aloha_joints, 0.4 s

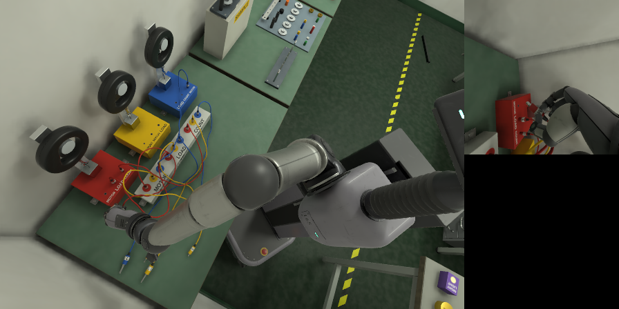R joints 130 0 -2 95 86 43 -79, 566 -297 180, -9 -51 -85, 86 -48 19, 1, tips 15 30 90, 15 49 91, 6 37 53, -9 36 47. Torso joints 814. Base. Camera 428 -128 891, -31 -24 -92, -86 48 17
[2.265, 0.005, -0.028, 1.664, 1.497, 0.743, -1.380, 0.01, 0.015, 0.030, 0.090, 0.015, 0.049, 0.091, 0.006, 0.037, 0.053, -0.009, 0.036, 0.047, 0.814, 0.000, 0.000, 0.000]

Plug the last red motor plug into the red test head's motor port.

[2.172, 0.001, -0.090, 1.476, 1.544, 0.840, -1.797, 0.01, 0.016, 0.038, 0.086, 0.017, 0.042, 0.088, 0.006, 0.038, 0.053, -0.009, 0.036, 0.047, 0.814, 0.000, 0.000, 0.000]
